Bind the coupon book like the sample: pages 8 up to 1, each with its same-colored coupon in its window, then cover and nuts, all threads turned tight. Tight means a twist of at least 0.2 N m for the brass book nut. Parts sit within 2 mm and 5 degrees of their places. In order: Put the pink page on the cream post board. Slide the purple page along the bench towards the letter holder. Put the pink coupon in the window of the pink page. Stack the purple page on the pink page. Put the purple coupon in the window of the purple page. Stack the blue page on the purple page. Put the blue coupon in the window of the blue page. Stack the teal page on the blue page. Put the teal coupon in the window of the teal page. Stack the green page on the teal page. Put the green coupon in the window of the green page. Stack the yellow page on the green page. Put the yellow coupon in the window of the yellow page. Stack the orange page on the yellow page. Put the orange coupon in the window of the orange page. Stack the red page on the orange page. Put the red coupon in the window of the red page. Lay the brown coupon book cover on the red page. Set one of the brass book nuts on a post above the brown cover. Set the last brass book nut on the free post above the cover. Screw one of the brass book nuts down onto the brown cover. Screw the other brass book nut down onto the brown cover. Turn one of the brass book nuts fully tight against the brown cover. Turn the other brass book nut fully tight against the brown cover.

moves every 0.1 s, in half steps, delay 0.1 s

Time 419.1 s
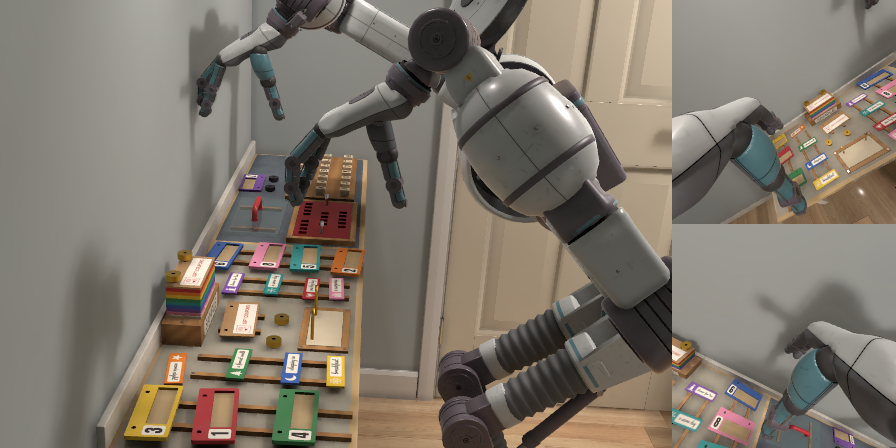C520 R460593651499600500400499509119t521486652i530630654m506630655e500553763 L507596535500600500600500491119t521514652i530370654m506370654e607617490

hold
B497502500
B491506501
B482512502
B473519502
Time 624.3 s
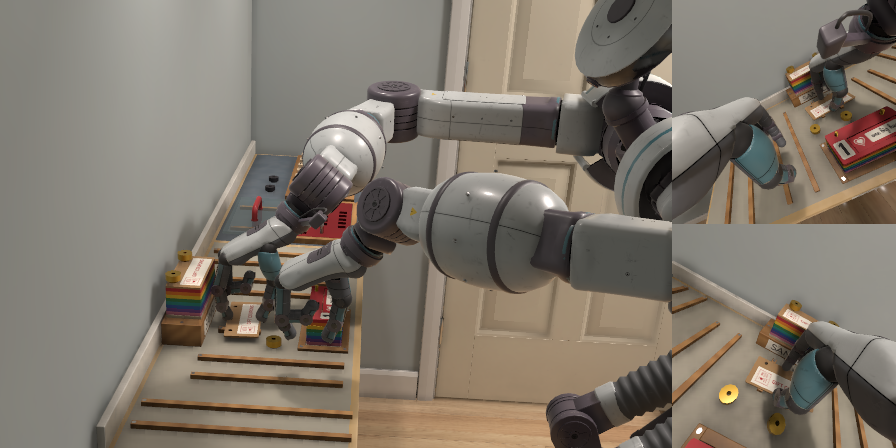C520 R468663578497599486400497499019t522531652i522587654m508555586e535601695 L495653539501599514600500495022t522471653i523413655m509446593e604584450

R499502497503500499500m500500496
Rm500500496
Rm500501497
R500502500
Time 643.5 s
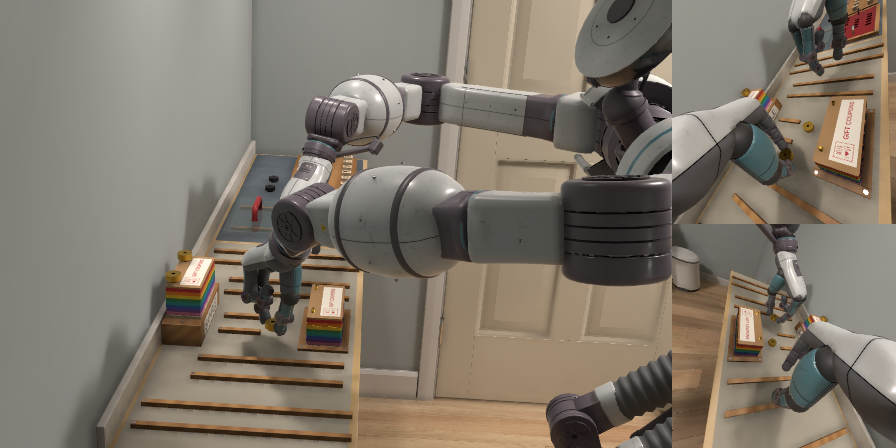C520 R493648614502600497446498416021t522529654i522587655m509554593e557603740 L480657560501600504571502430009t522462653i523421654m509446587e580577464

L506468501499462502500
L511472504500462500500m500500496
L521478508500464500500
L527484509498464499500m500500496
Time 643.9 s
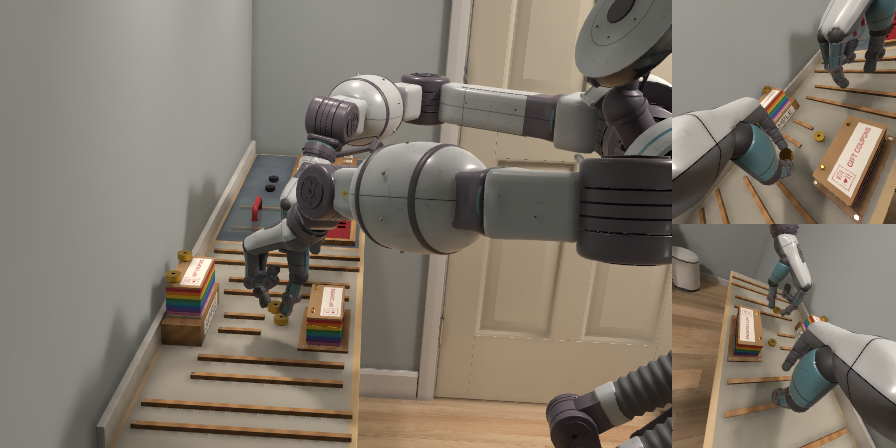C520 R493649614502600497446498416021t522529654i522587655m509554593e557603740 L481651560500600504586502449009t521462653i523421654m509446584e582572463

L535490511498462499500
L540496514500464500500e506494497
L545500514500476500500m500498498e508502493
L547502515500488500500e508504493
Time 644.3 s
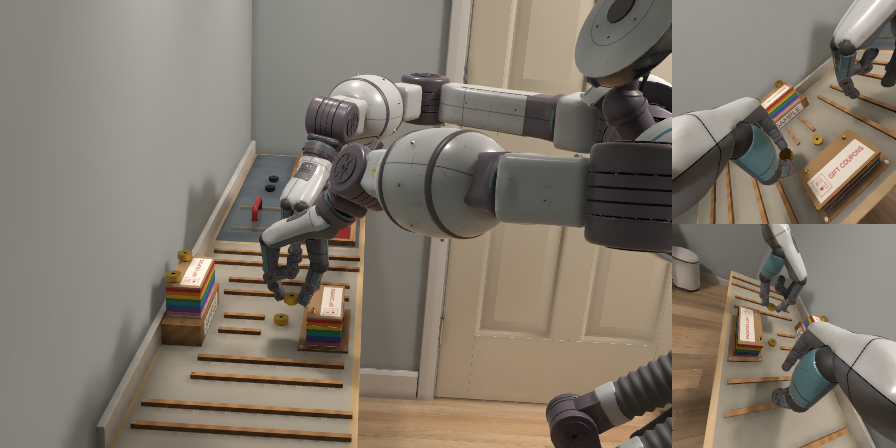C520 R493649614502600497446498416021t522529654i522587655m509554593e557603740 L488649562499600504596502474009t521462653i523421654m509446580e584570463

L535504511
L521508508
L510508503
hold
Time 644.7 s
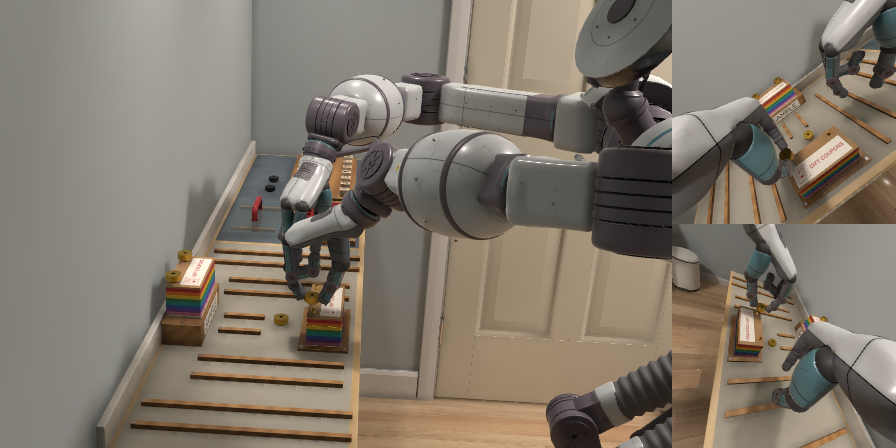C520 R493648614502600497446498416021t522529654i522587655m509554593e557603740 L496650565499600504598502479010t521462653i523421654m509444578e585570462

hold
hold
hold
L501502498
L501506498
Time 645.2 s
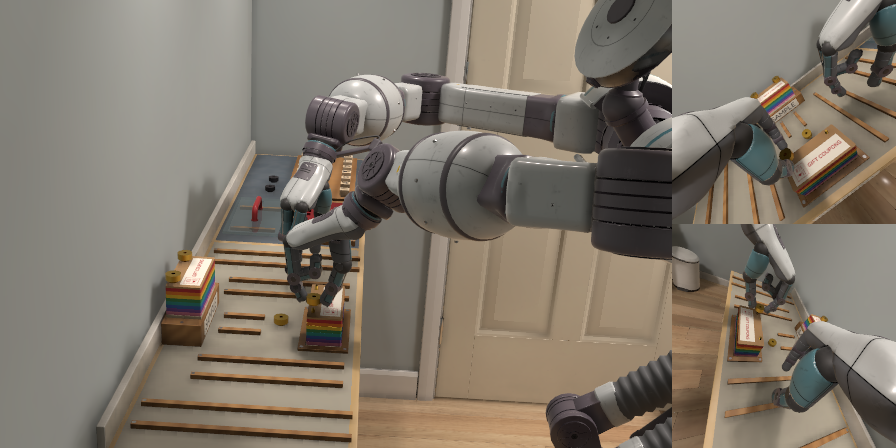C520 R493649614502600497446498416021t522529654i522587655m509554593e557603740 L496650565499600504598502479010t521462653i523421654m509444578e585570462

L501508498
hold
L500504500
hold
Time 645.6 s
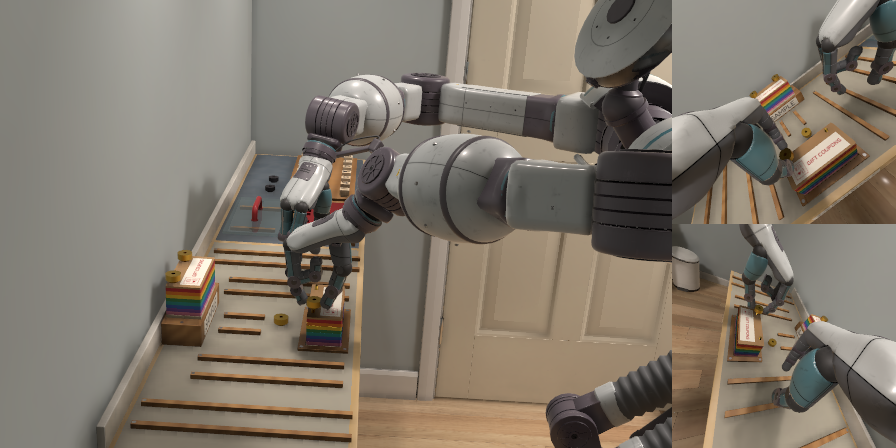C520 R493649614502600497446498416021t522529654i522587655m509554593e556603740 L496651565499600504598502479010t521462653i523421654m509444578e585571462

L500504500500502500500
L500504500500506500500
L500502500500518500500
L500500500500532500500
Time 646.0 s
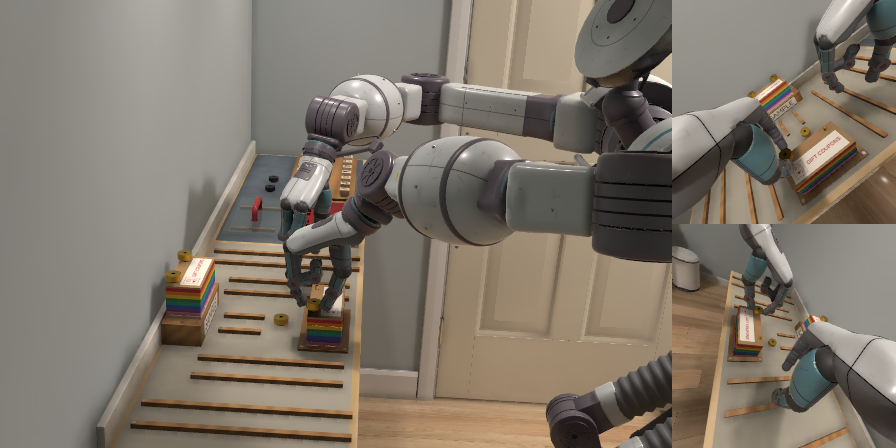C520 R493649614502600497446498416021t522529654i522587655m509554593e557603740 L496652565499600504597502475009t521462653i523421654m509444578e585571462

L500498500500538500500
L500498500500540500500
L500500500501538498500
L500500500501536498500
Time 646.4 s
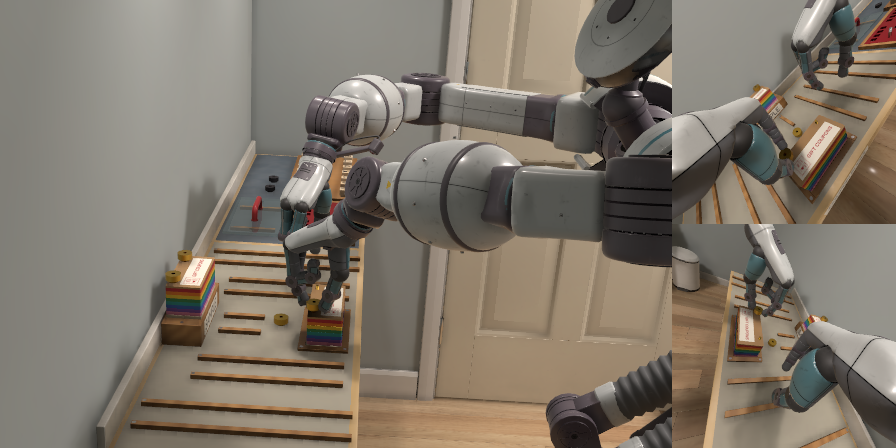C520 R493649614502600497446498416021t522529654i522587655m509554593e557603740 L496652565500600503584502446009t522461653i523421654m509444578e588572460

L500500500500522500500
hold
L500498500
hold
R499498497 Lt501495499i501507499
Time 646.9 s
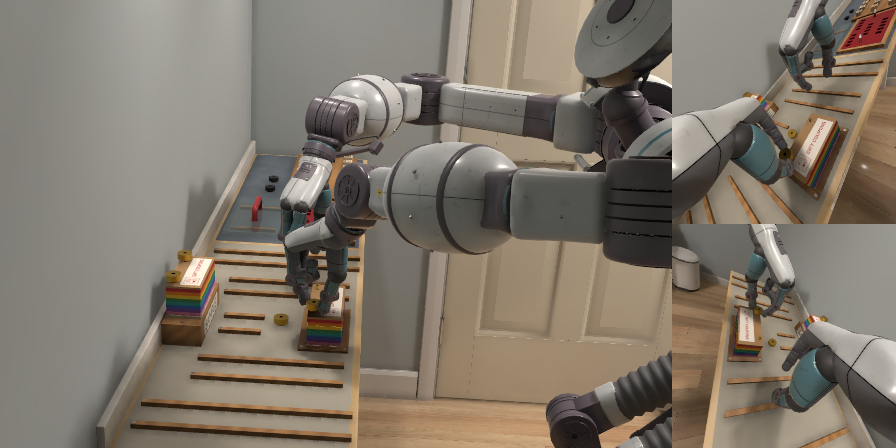C520 R493649614502600497446498416021t522529654i522587655m509554593e557603740 L496652565501600503579502439009t522461653i523421654m509444578e588572460

R493494480e488490484 L500496500t500498500i500502500
R488490456e474486464 L501492498t500501500i500499500e506506494
R482484427500494500500e460488442 L502480497
R475484407500488500500e447494416 L503472490501500498500t500501500
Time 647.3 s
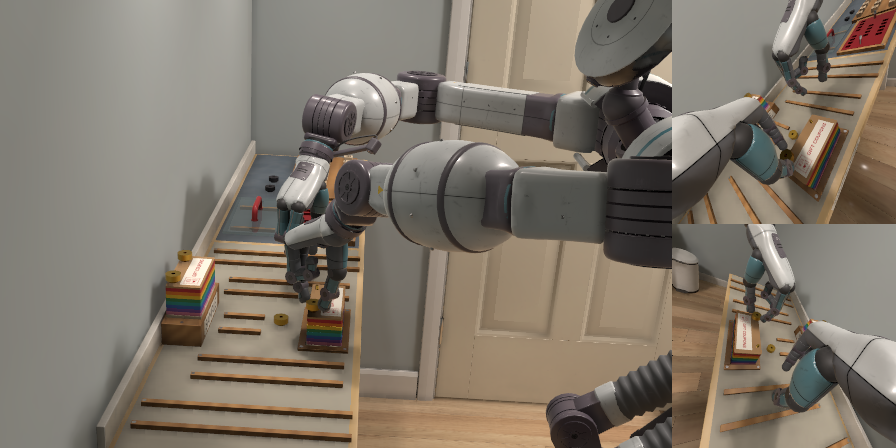C520 R490646605502600497447498415021t522529654i522587655m509554593e551601732 L496650564501600503579502439010t522462653i523420655m509444578e588573459

R471484395500484500500e445496403 L503474474503494499500t500502500i500499500m500500501
R472496401500482500500e454504408 L506486457503486499500t500507500i499494500m500501506
R480520423499484502500e469516431 L508494451504476498500t500508500i499493500m500501507
R489542452499488502500 L506496450505468496500i499495500m500500507
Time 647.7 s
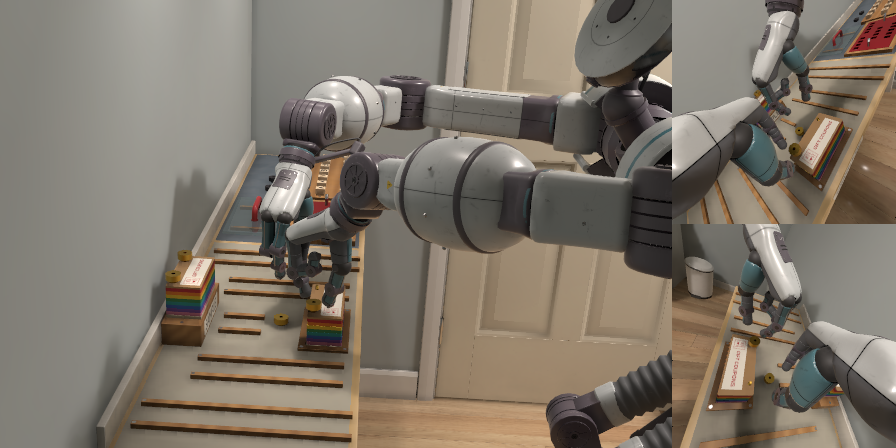C520 R485645586503600497457499410021t522529654i522587655m509554593e543601717 L497646558501600505583502445015t522466653i523417654m509445581e593574457

R493560480499494502500 L507496453505464496500m500499505
R498562496 L506496457505464496500m500498504
R502550501 L507498456504464498500m500500503
R502530501 L508498454504464498500m500500503
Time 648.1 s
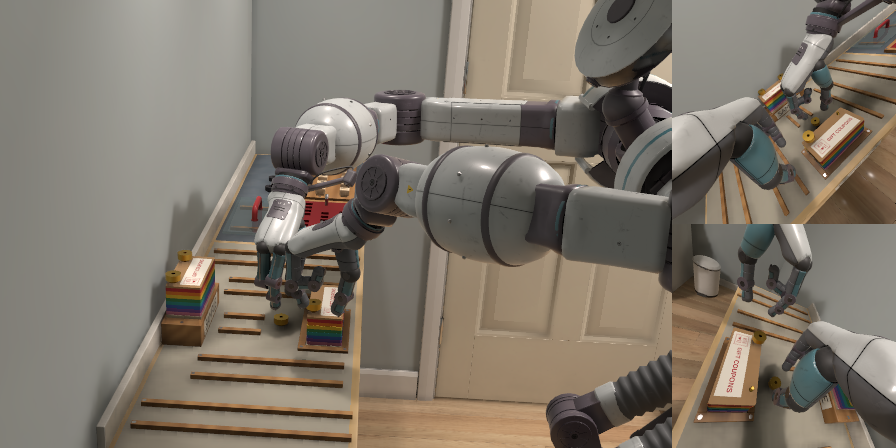C520 R484657582503600497461499408021t522529654i522587655m509554593e540608710 L499646548502599510595501469022t522471653i522413655m509444588e602577452

R500514500 L510498448504464498500
L508496442505468499500m500500502
R500500500 L508496442503480499500
L510498448500492500500m500501501
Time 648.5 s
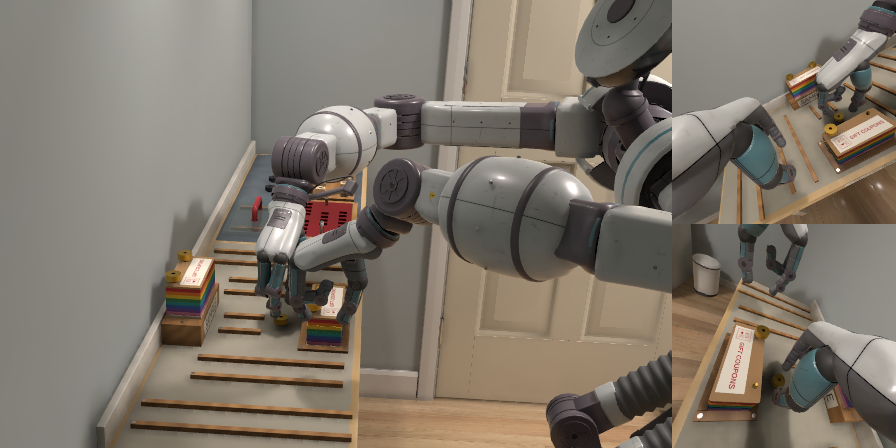C520 R484660582502600497461498408021t522529654i522587655m509554593e541610711 L501645535500599514600500494022t522471653i522413655m509444591e613584447

L507498460m500501501
L503500474
L501500487m499501502
hold
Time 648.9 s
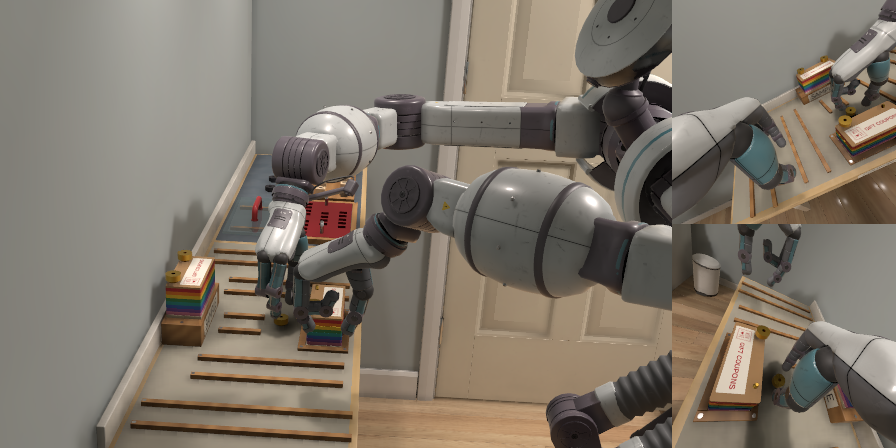C520 R484660582502600497461498408021t522529654i522587655m509554593e541610711 L502645528500599514600501495021t522471653i522413655m509445592e618588445

hold
hold
R496512495e497498494
R494524490
R496526491 L500500500
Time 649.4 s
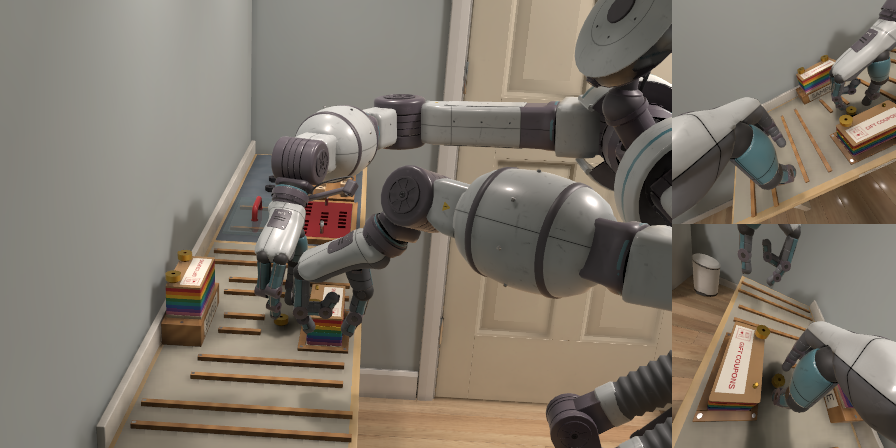C520 R484661581502600497461498408021t522529654i522587655m509554593e540610710 L502645528500599514600501495021t522471653i522413655m508446593e618588445

R498522496t500502500i501497500
R498512499t500506500i501493500
Rt500509500i501490500
R500504500t500511500i501489500
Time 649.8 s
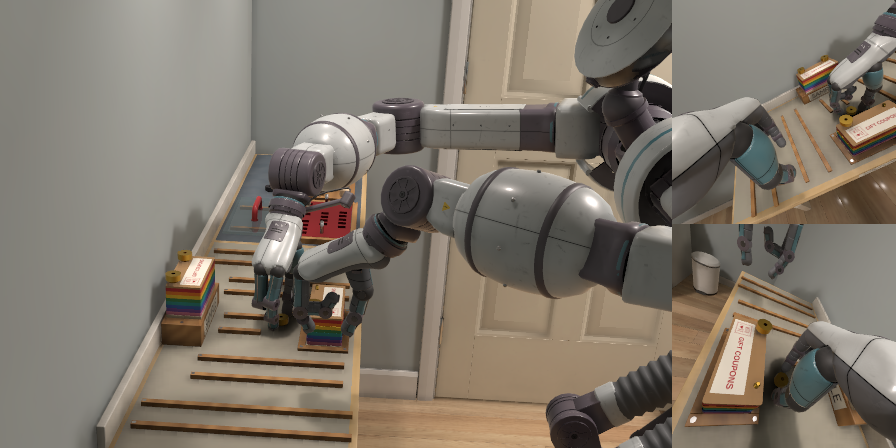C520 R483665580502600497461498408018t522531654i523585655m509554593e540612709 L502645528500599514600500495021t522471653i522413655m508446593e618588445

Rt500511500i501494500
R500504500t499502499i500498499
R500502500t500505498i501495498m500500499
R500486500t500507497i501490497m500500496
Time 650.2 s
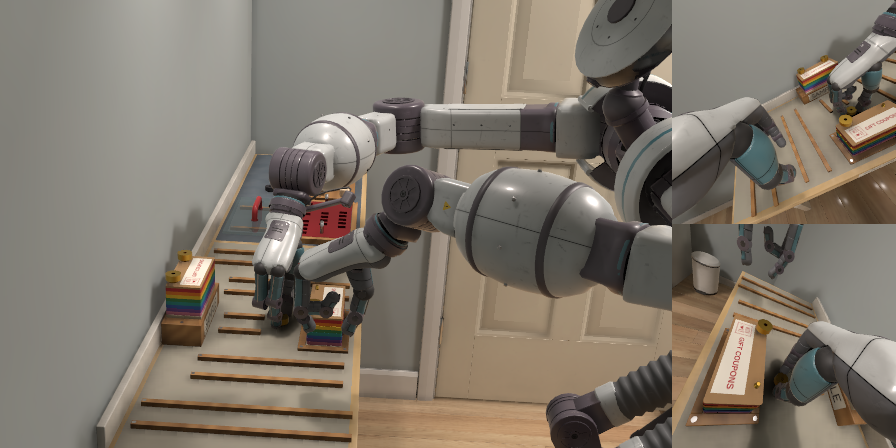C520 R483665580502600497461498408009t522537655i524578656m509554593e540612709 L502644528500599514600501495021t522471653i522413655m508446593e618588445

R500464500t501510497i502489497
R500432500499506502500m500500496e498460503
R502414501500512500500m500500496e499444506
R511418504500514500500m500500496e501448510
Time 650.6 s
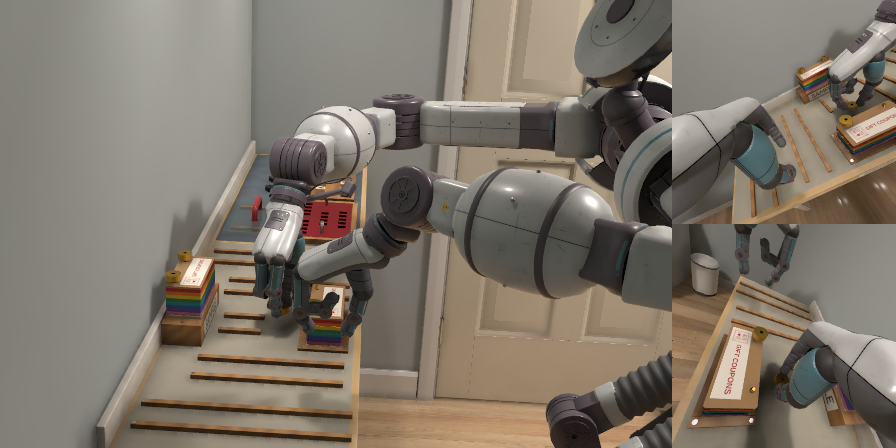C520 R483658580502600497459498409008t522537653i524577655m509554589e540608709 L502645528500599514600500495021t522471653i522413655m508446593e618588445

R524440510500514500500m500500496e507460520
R545464522500514500500
R561486531500512500500m500500496
R557504529
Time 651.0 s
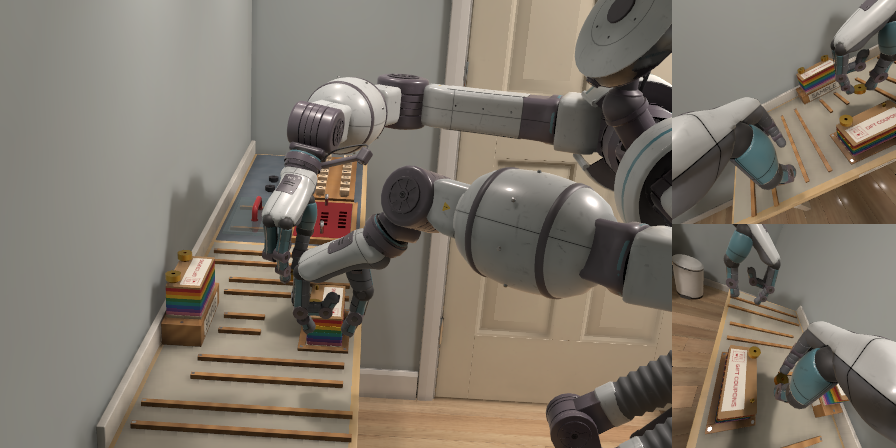C520 R490644584501600497448498414008t522537653i524577655m509554584e543599717 L502645528500599514600500495021t522471653i522413655m508446593e618588445

R542516520501502498500m500500496
R521522508
R506522501m500501497
Re500500500
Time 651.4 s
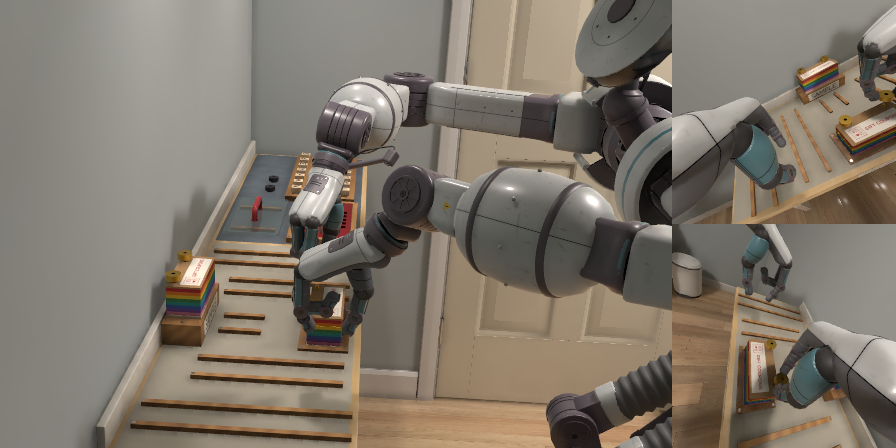C520 R498647587501600497447498415008t522537653i524577655m509555580e545600721 L502644528500599514600501495021t522471653i522413655m508446593e618588445

R500504500
hold
hold
hold
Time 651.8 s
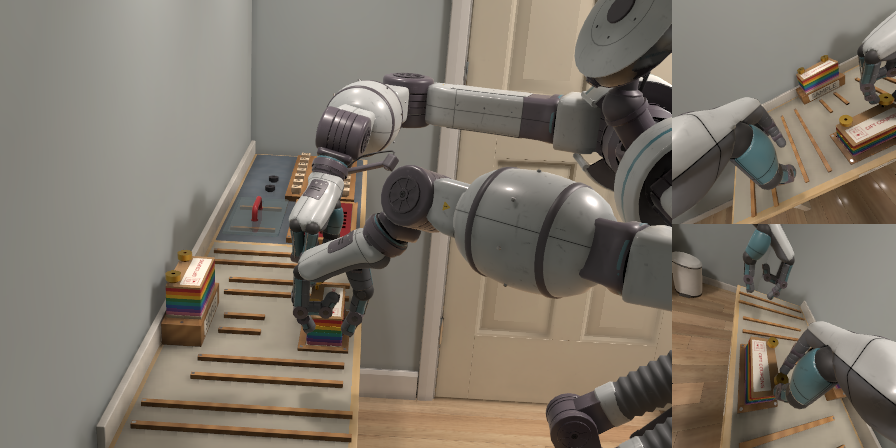C520 R498648587502600497447498415008t522537653i524577655m509555579e545600721 L502645528500599514600500495021t522471653i522413655m508446593e618588445

R500502500
R502504501
R502504501
R502504501
R500504500
